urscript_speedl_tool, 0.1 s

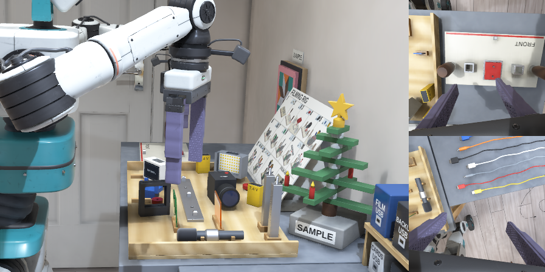R -19 282 947, 0 100 0, -24 0 -97, 128. L -59 399 1830, 1 100 0, -31 0 95, 80. Base. Camera 535, 1 24 97, 100 -5 0

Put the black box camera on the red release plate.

speedl(in_tool([0.000, 0.000, 0.000, 0.00, 0.00, 0.00]), a=5) # right
rq_move(0) # right
speedl(in_tool([0.006, -0.200, -0.028, 0.00, -0.01, -0.77]), a=5) # left
rq_move(95) # left
set_base([0.000, 0.000, 0.00])
